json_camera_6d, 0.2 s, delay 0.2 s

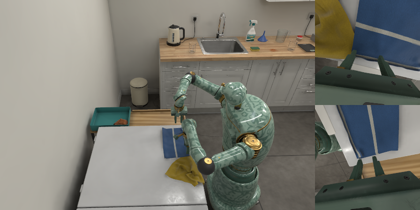R 152 118 1615, 2 79 62, -100 3 -1, 30. L 196 288 1486, 1 79 61, -9 -61 79, 64. Base. Camera 1238, -1 -79 -61
{"right": {"position": [0.152, 0.118, 1.615], "rotation": [0.026, 0.615, -0.788, -0.999, 0.033, -0.008], "gripper": 0.030}, "left": {"position": [0.196, 0.288, 1.486], "rotation": [-0.996, 0.065, -0.062, -0.089, -0.609, 0.788], "gripper": 0.064}, "base": [0.000, 0.000, 0.000]}

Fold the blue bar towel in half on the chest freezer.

{"right": {"position": [0.152, 0.118, 1.615], "rotation": [0.026, 0.616, -0.788, -0.999, 0.033, -0.008], "gripper": 0.030}, "left": {"position": [0.216, 0.301, 1.497], "rotation": [-0.996, 0.063, -0.060, -0.085, -0.609, 0.788], "gripper": 0.064}, "base": [0.000, 0.000, 0.000]}
